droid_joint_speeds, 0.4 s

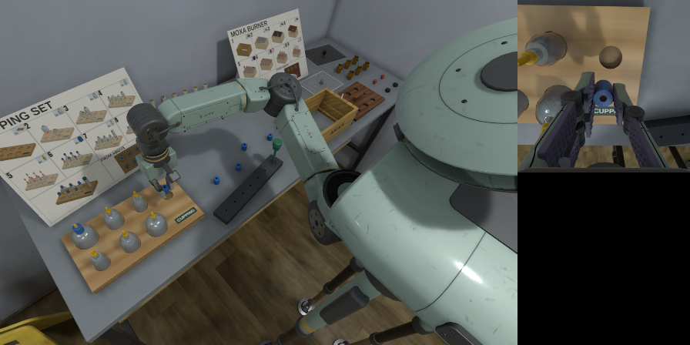R joints 25 106 -82 107 -73 93 -98, 628 239 923, 0 0 -100, 2 -100 0, 19. Torso joints 618. Base. Camera 164 408 1610, 39 -48 -79, -68 -73 11

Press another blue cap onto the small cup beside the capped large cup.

[-0.59, 0.12, -0.02, -0.44, 0.07, 0.09, 0.14, 0.86, 0.000, 0.000, 0.000, 0.000]
